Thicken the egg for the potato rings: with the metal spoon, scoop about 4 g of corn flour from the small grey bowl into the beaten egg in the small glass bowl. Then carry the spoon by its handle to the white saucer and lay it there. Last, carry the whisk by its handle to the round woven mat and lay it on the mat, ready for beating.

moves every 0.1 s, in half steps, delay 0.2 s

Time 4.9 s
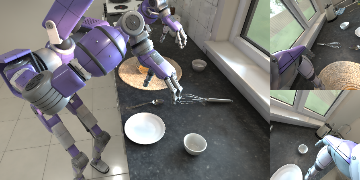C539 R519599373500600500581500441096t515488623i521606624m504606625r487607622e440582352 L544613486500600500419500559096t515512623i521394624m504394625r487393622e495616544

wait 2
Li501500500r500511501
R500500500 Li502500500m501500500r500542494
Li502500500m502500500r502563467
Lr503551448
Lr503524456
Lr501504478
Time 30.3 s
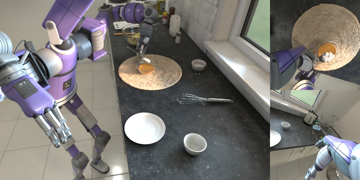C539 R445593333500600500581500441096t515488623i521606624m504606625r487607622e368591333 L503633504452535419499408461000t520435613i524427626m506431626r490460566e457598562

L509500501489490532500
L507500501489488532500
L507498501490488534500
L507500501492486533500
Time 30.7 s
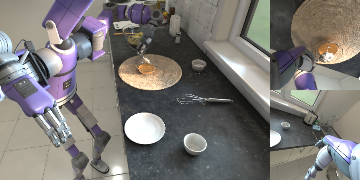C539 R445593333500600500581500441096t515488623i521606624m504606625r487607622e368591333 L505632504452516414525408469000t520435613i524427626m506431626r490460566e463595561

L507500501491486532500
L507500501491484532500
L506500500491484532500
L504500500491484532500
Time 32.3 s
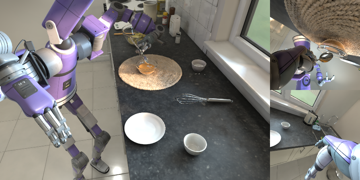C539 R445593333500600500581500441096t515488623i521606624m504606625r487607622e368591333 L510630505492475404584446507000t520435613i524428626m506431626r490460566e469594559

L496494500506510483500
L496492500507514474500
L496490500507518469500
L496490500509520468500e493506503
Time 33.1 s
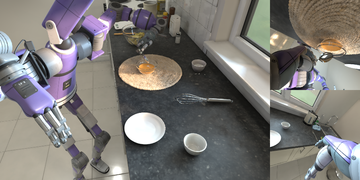C539 R445593333500600500581500441096t515488623i521606624m504606625r487607622e368591333 L508628505469490405563423488000t520435613i524428626m506431626r490460566e467594560

L495490483509516468500
L495490461510514470500
L494488438512512471500
L495490413513508473500
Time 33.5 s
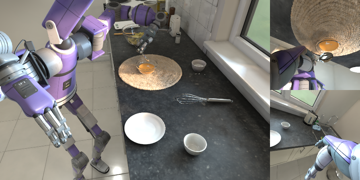C539 R445593333500600500581500441096t515488623i521606624m504606625r487607622e368591333 L506626502457505410541412475000t520435613i524428626m506431626r490460566e465594560

L496490398515506473500
L495492390515506473500e550512484
L494494388515506473500e568520475
L496496387514504471500
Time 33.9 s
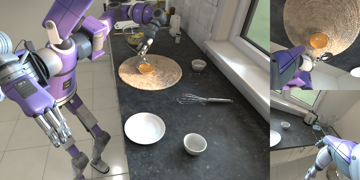C539 R445593333500600500581500441096t515488623i521606624m504606625r487607622e368591333 L505625484454524415520409463000t520435613i524428626m506431626r490460566e472595558

L497498389513504473500
L494500388513504473500
L493504386515504473500
L494506388515504473500
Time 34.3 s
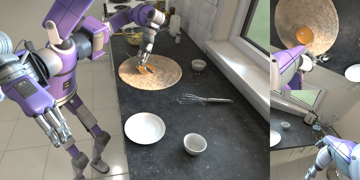C539 R445593333500600500581500441096t515488623i521606624m504606625r487607622e368591333 L504625460457542420500412453000t520435613i524428626m506431626r490460566e492600547

L494510388513506473500e603524375
L492514389513506473500
L492516393515504473500
L492520389514504471500
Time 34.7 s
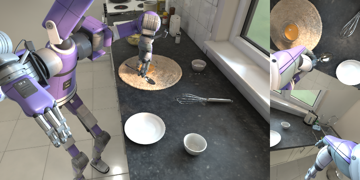C539 R445593333500600500581500441096t515488623i521606624m504606625r487607622e368591333 L503627436464559428480419444000t520435613i524428626m506431626r490460566e514606522

L492522389515504473500e538480358
L491524392513504473500e520456371
L493526391515506473500e506444370
L493530397515506473500e494450377
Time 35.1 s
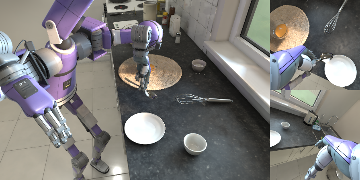C539 R445593333500600500581500441096t515488623i521606624m504606625r487607622e368590333 L502632413474573436463432437000t520435613i524428626m506431626r490460566e523602491

L494534399513504473500e482464376
L495538413511504478500e478484397
Re500500500 L497546434509502484500
L500550463504502490500
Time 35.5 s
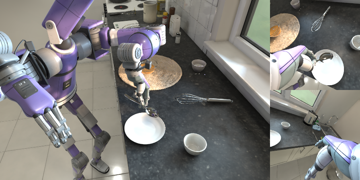C539 R445593333500600500581500441096t515488623i521606624m504606625r487607622e367590333 L501639391487582445448447433000t520435613i524428626m506431626r490460566e521595466

L500552485502500495500
L502540495
L500534500
L500522500
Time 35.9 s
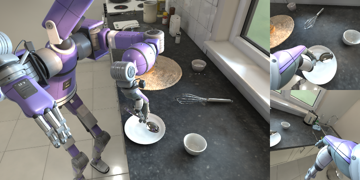C539 R445593333500600500581500441096t515488623i521606624m504606625r487607622e368591333 L501649384492585448444453432000t520435613i524428626m506431626r490460566e519599459

L500514500
hold
hold
hold
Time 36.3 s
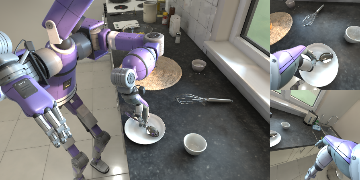C539 R445593333500600500581500441096t515488623i521606624m504606625r487607622e368591333 L501653384492585448445452432000t520435613i524428626m506431626r490460566e519601459

Lt495521510i501491500m501493500
Lt496521510i500490501m501494500
Lt496523511i500490501m501494500
Lt497521506i499491500m499493500
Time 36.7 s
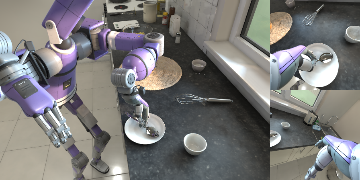C539 R445593333500600500581500441096t515488623i521606624m504606625r487607622e368591333 L501653384492585448445452432002t518443617i525424626m507428626r490460566e519601459

Lt498514502i498496499m498493500
Li498498499m498493500
Lt498508499i498500499m498494499
Lm498494499
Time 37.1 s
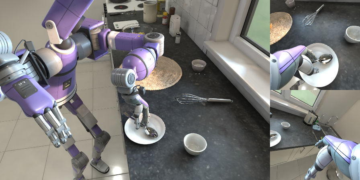C539 R445593333500600500581500441096t515488623i521606624m504606625r487607622e368591333 L501653384492585448445452432035t514467625i523414626m506420626r490460566e519601459

Lm497493499
Lm498492500
Lm499491501
Lm500493501
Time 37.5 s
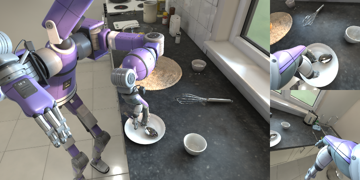C539 R445593333500600500581500441096t515488623i521606624m504606625r487607622e368591333 L501653384492585447445452432043t512474624i522414625m503416624r490460566e519601459

L501500502t503513500i502505500m502505501
L503490503t503517500i502501500m502502501
L504474505m503502501
L507452508502500499500m502499500
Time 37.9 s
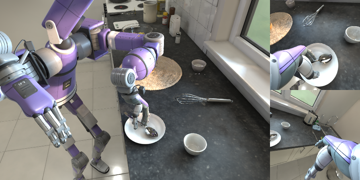C539 R445593333500600500581500441096t515488623i521606624m504606625r487607622e368591333 L501653384492585448445453432048t514480624i523417625m504416625r490460566e519601459

L517440510504498499500e497444508
Re498498501 L537442517506492498500e497436520
L559454528509488496500e499442529
L580470537513482495500e499456530
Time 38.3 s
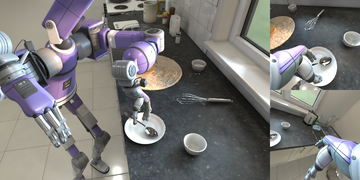C539 R445593333500600500581500441096t515488623i521606624m504606625r487607622e368590333 L504642386494586449445454430059t515490624i524416625m507416625r490460566e519591462

L592478541514480492500e499464530
L597486543514480492500e498468527
L596490546514480492500e497474520
L598492545516478491500e496478512
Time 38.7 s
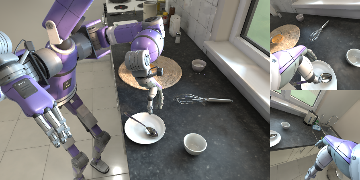C539 R445593333500600500581500441096t515488623i521606624m504606625r487607622e368591333 L521636394503590457453463420060t515490624i524416625m507416625r490460566e519583468

L600496544516478491500e494480502
L600500544516478491500e496488500
L598504545514478492500
L597508543513480490500
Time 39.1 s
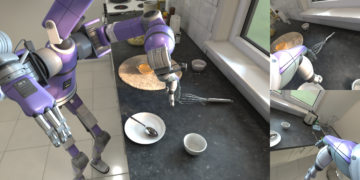C539 R445593333500600500581500441096t515488623i521606624m504606625r487607622e368591333 L543635404513594468465475410060t515490624i524416625m507416625r490460566e518579470

L597514543516480491500
L596516541516480491500
L597520543516478491500
L594522542515480490500
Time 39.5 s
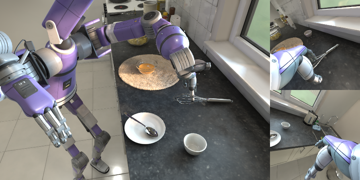C539 R445593333500600500581500441096t515488623i521606624m504606625r487607622e368591333 L564637415522596481478486403060t515490624i524416625m507416625r490460566e518583466

L588522538513482490500
L575520530512484491500
L553514520509488494500
L527508509
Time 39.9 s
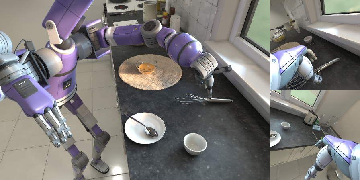C539 R445593333500600500581500441096t515488623i521606624m504606625r487607622e368591333 L583641424529596495492497400060t515490624i524416625m507416625r490460566e516592454

hold
L502502499501500497500
hold
L499502498
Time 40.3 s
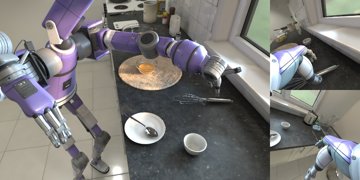C539 R445593333500600500581500441096t515488623i521606624m504606625r487607622e368591333 L588642426530595498496500400060t515490624i524416625m507416625r490460566e514596448

hold
hold
L502518499t500496500i500503500m500503500
L504538499t500494500i500505500m500505500
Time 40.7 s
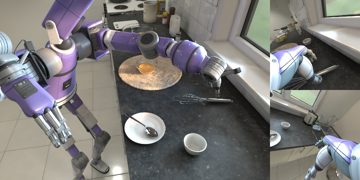C539 R445593333500600500581500441096t515488623i521606624m504606625r487607622e368591333 L588642426531595499496500400060t515490624i524416625m507416625r490460566e514596448

L504552500t500494500i500505500m500505500
L504552500t500495500i500505500m500505500
L502546499t500496500i500505500m500504500
L501534497t500495500i500503500m500503499r500500499
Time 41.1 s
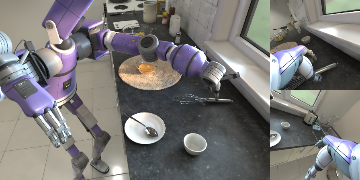C539 R445593333500600500581500441096t515488623i521606624m504606625r487607622e368591333 L589650426531595499496500400049t515485624i524420625m507421625r490460566e513602446

L502522499t500499500m500502500r500500499
L500514500t500496500i500503500m500503500
L500506500t500501500i500501500m500500501r500500501
Lr500500501
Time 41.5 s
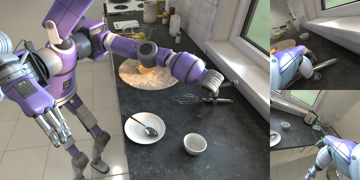C539 R445593333500600500581500441096t515488623i521606624m504606625r487607622e368591333 L590657426531595499496500400042t515481624i524424625m507425625r490460566e512606444

Lm500499500
hold
Lt500498500i500503500m500504499
Lt500495500i500505500m500505500
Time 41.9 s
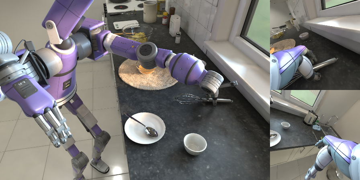C539 R445593333500600500581500441096t515488623i521606624m504606625r487607622e368591333 L589657426531595499496500400042t515482624i524425625m507425626r490460566e512607444

Li500505500m500505500
Lt500496500i500505500m500505500
Lt500496500i500505500m500505500
Li500505500m500505500
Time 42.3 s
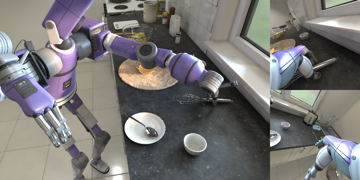C539 R445593333500600500581500441096t515488623i521606624m504606625r487607622e368591333 L589657426531595499496500400033t515478624i524430625m507430625r490460566e512607444

Lt500496500i500505500m500505500
Lt500496500i500505500m500505500
Lt500496500i500505500m500505500
Lt500496500i500505500m500505500
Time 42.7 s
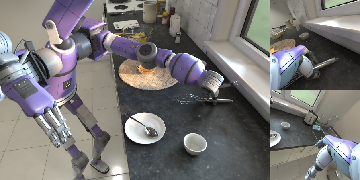C539 R445593333500600500581500441096t515488623i521606624m504606625r487607622e368591333 L589657426531595499496500400022t515474624i524436625m507436625r490460566e512607444

Lt500498500m500505500
Lt500496499i500502499m500502499
Lt501486496i499506498m499505497r500500497
Lt502478492i498509496m499508495
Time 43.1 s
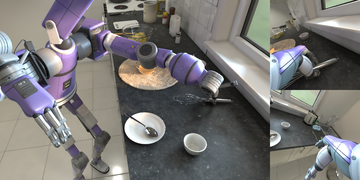C539 R445593333500600500581500441096t515488623i521606624m504606625r487607622e368591333 L589657426531595499496500400017t515472625i524440626m507440626r490460566e512607444

Lt502477492i498511496m499510495r500500497
Li498512496m500511495r500500497
Lr500500497
Lr500500497
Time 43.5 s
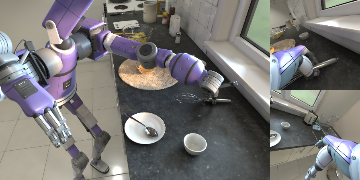C539 R445593333500600500581500441096t515488623i521606624m504606625r487607622e368591333 L589657426531595499496500400014t515469624i524440625m506440625r490460563e512607444

Lr500500497
L500496500
L500478500r500499497
L498458501
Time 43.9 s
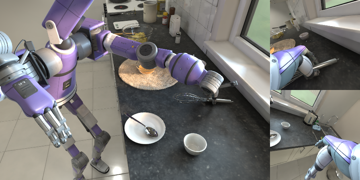C539 R445593333500600500581500441096t515488623i521606624m504606625r487607622e368591333 L589657426531595499496500400014t515470624i524441625m507441625r490460559e512607444

L495444509500504500500
L490440517500508500500r500499499
L483446528500516500500
L474452538501522502500
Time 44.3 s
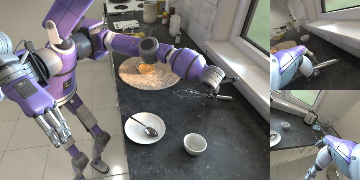C539 R445593333500600500581500441096t515488623i521606624m504606625r487607622e368591333 L589649427531595498494500400014t515470624i524441625m507441625r490459557e516596453

L466460550499528503500
L461466559498532501500
L457474565498534501500
L457484565501536502500t504478492r500499499
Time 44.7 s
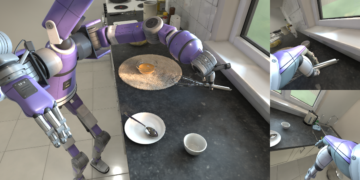C539 R445593333500600500581500441096t515488623i521606624m504606625r487607622e368591333 L583639435531595493477500403014t515470624i524441625m507441625r490458556e521583479

L458494562501536502500
L456500563501536502500
L456502563501536502500
L458502562501536502500e471542611
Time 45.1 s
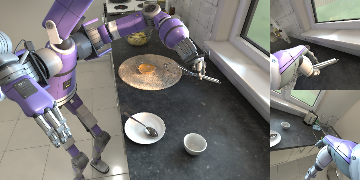C539 R445593333500600500581500442096t515488623i521606624m504606625r487607622e368591333 L573636448528595485452500412014t516470624i524440625m507441625r490457555e518582504

L458504562501534502500e465554607
L458504562501534502500e457558601
L457502560498536501500e446560597
L458502562500534500500
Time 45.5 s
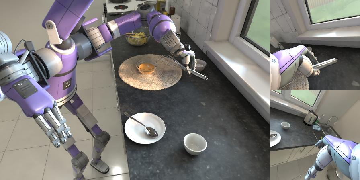C539 R445593333500600500581500441096t515488623i521606624m504606625r487607622e368591333 L564637462523595479431500428014t516469624i524440625m507441625r490457555e510592527

L459502564500534500500
L458502562500536500500
L458502562501536502500
L458502562501536502500e407552563
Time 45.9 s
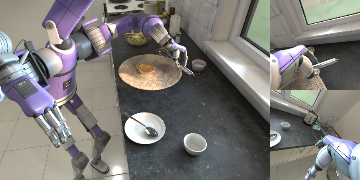C539 R445593333500600500581500441096t515488623i521606624m504606625r487607622e368591333 L555637474517595473415500448014t516469624i524440625m507441625r490457555e495605546

L459502559501534502500e408546550
L461502559500532500500
L468502545500528500500
L477502535501520502500
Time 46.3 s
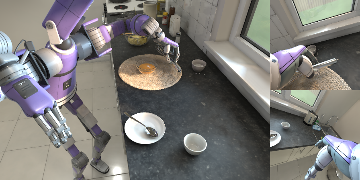C539 R445592333500600500581500441096t515488623i521606624m504606625r487607622e367590333 L545637487509595470404500471014t516469624i524440625m507441625r490457555e475615556

L487500520501512502500
L495500509
hold
hold
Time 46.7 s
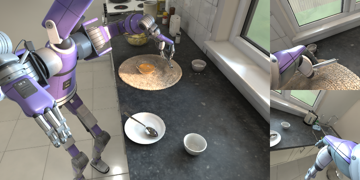C539 R445593333500600500581500441096t515488623i521606624m504606625r487607622e367590333 L541638493505595470401500484014t516469624i524440626m507441625r490457555e468619559

L500522496
L501544493e494506500
L501558491e490510502
L501562491e488510503
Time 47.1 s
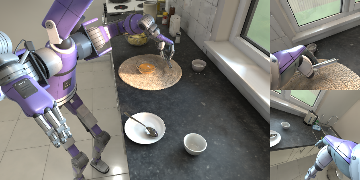C539 R445593333500600500581500441096t515488623i521606624m504606625r487607622e368591333 L541641493505595470401500484014t516469624i524440626m507441625r490457555e467619559

L501556493e492506501
L500544496
L499526498
L499514498
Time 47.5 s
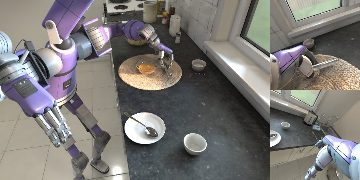C539 R445593333500600500581500441096t515488623i521606624m504606625r487607622e368591333 L541653491505595470401500484014t516469624i524440626m507441625r490457555e466620559

L500506500
L500502500
hold
hold
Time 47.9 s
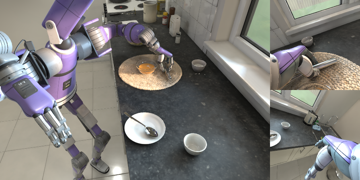C539 R445593333500600500581500441096t515488623i521606624m504606625r487607622e368591333 L541656491505595470401500484014t516469624i524440625m507441625r490457555e465620559

Lt501489497i499506498m499505498
Lt499500500i500501500m500501500
Lt500501500i500499500m500499500
Lt500501500i500498500m500498500
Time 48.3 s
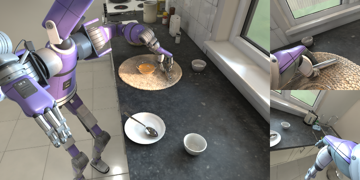C539 R445593333500600500581500441096t515488623i521606624m504606625r487607622e368591333 L541656491505595469401500484015t516470624i524440626m507440625r490457555e465620559

Lt501501500i500497500m500498500
Lt500502500i500497500m500497500
Lt500508500i500491500m500491500r500502504
Lt500512500i500486500m500486500r500503506
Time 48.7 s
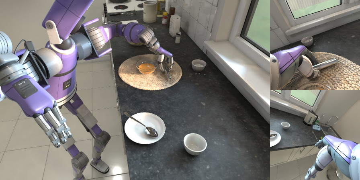C539 R445593333500600500581500441096t515488623i521606624m504606625r487607622e368591333 L541656491505595470401500484020t516472624i524437626m507438626r490457555e465620559

Lt500509500r500502508
Lm499493500
Lr500500504
hold
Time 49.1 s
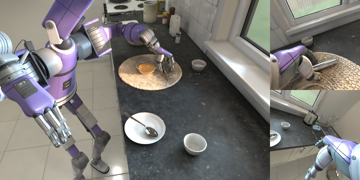C539 R445593333500600500581500441096t515488623i521606624m504606625r487607622e368591333 L541656491505595470401500484044t515483624i524424626m507424626r490460562e465620559

Lr500500502
hold
hold
hold
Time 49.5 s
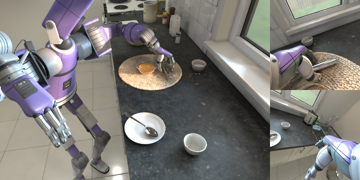C539 R445593333500600500581500441096t515488623i521606624m504606625r487607622e368591333 L541656491505595470401500484046t515484624i524423626m506423626r490460566e465620559

L500478500
L500454500
L502434499e517498495
L506426498
